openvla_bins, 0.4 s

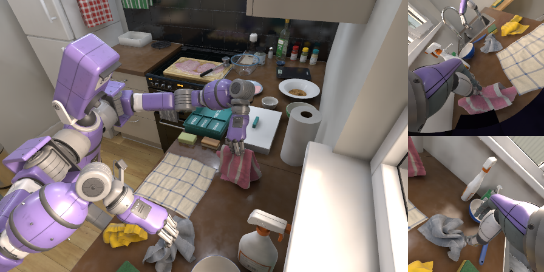R -120 249 606, 5 75 66, 96 16 -25, 55, tips 15 12 124, 21 82 125, 4 82 125, -13 82 122. L 114 55 848, 13 78 61, 29 -62 73, 0, tips 11 -44 124, 22 -48 125, 1 -52 127, -12 -47 122. Base. Camera 754, -5 -75 -66

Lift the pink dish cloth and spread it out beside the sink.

128 128 128 128 128 128 146 128 128 128 128 128 128 128 128 128 128 128 128 122 125 110 131 129 127 0 128 128 128 128 128 128 128 128 128 128 128 128 128 128 128
